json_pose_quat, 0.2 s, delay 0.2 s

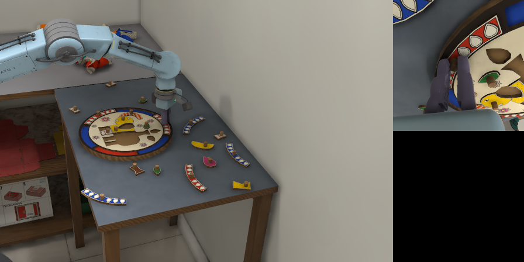R 742 -25 38, 0 -1 -100, -74 -67 1, 11. Base. Camera 292 -1278 831, 35 77 -53, 92 -38 6
{"arm": {"position": [0.742, -0.025, 0.038], "rotation": [0.005, 0.914, -0.405, 0.004], "gripper": 0.011}, "base": [0.000, 0.000, 0.000]}

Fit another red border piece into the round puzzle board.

{"arm": {"gripper": 0.026}}
